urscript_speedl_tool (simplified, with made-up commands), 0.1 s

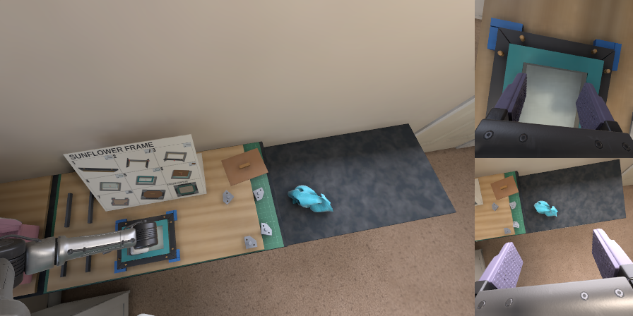R 416 260 -10, -3 85 53, 98 -8 18, 94. L -389 881 8, -55 83 -10, -18 0 98, 67. Base. Head 10 68. Camera 933, 0 93 37, 100 0 0

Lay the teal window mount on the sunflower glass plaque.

right: speedl(in_tool([0.000, 0.000, 0.000, 0.00, 0.00, 0.00]), a=5)
right: rq_move(0)
left: speedl(in_tool([-0.013, 0.000, 0.017, 0.00, 0.00, 0.00]), a=5)
left: rq_move(64)
set_base([0.000, 0.000, 0.00])
set_head([0.00, 0.00])
